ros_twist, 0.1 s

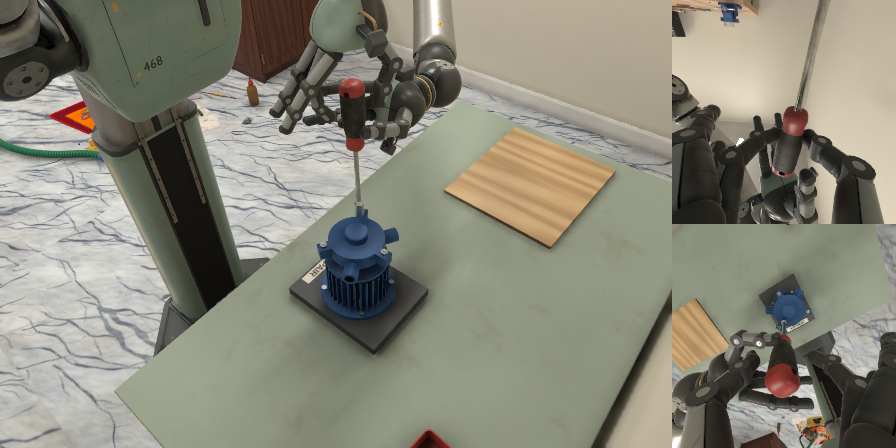R 497 26 389, 5 -2 -100, -42 -91 0, 54, tips 0 -37 145, 23 101 130, 0 35 146, -23 99 132. L 485 38 345, 1 -98 21, 100 1 0, 21, tips 0 28 144, 23 -78 145, 0 -10 146, -23 -78 145. Base. Camera 869 -401 761, -48 49 -73, 75 66 -5

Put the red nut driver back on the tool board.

right_twist: {linear: {x: 0.033, y: -0.015, z: 0.003}, angular: {x: 0.00, y: 0.00, z: 0.00}}
right_gripper: {position: 0.056}
right_thumb: {thumb_x: 0.000, thumb_y: -0.015, thumb_z: 0.000}
right_index: {index_x: 0.000, index_y: 0.000, index_z: 0.000}
right_middle: {middle_x: 0.000, middle_y: 0.019, middle_z: 0.001}
right_ring: {ring_x: 0.000, ring_y: 0.000, ring_z: 0.000}
left_twist: {linear: {x: 0.000, y: 0.000, z: 0.000}, angular: {x: 0.00, y: 0.00, z: 0.00}}
left_gripper: {position: 0.007}
left_thumb: {thumb_x: 0.000, thumb_y: 0.000, thumb_z: 0.000}
left_index: {index_x: 0.000, index_y: 0.000, index_z: 0.000}
left_middle: {middle_x: 0.000, middle_y: 0.000, middle_z: 0.000}
left_ring: {ring_x: 0.000, ring_y: 0.000, ring_z: 0.000}
cmd_vel: {linear: {x: 0.000, y: 0.000}, angular: {z: 0.00}}
